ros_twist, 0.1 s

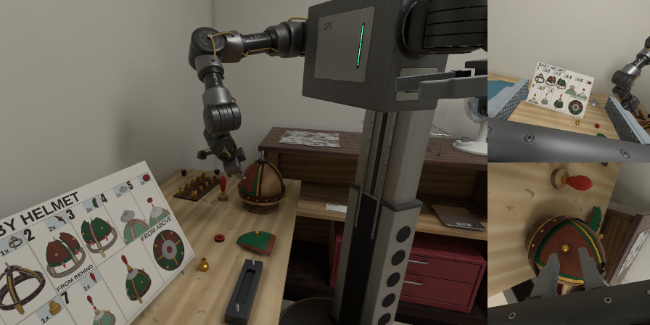R 344 -196 166, -49 -50 -71, -8 -79 61, 29. L 316 399 495, 80 -58 -14, -58 -81 -1, 110. Base. Camera 667 687 524, -34 -88 -33, -93 35 1

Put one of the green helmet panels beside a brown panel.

right_twist: {linear: {x: -0.002, y: 0.001, z: 0.151}, angular: {x: 0.00, y: 0.00, z: 0.00}}
right_gripper: {position: 0.029}
left_twist: {linear: {x: 0.000, y: 0.000, z: 0.000}, angular: {x: 0.00, y: 0.00, z: 0.00}}
left_gripper: {position: 0.110}
cmd_vel: {linear: {x: 0.000, y: 0.000}, angular: {z: 0.00}}
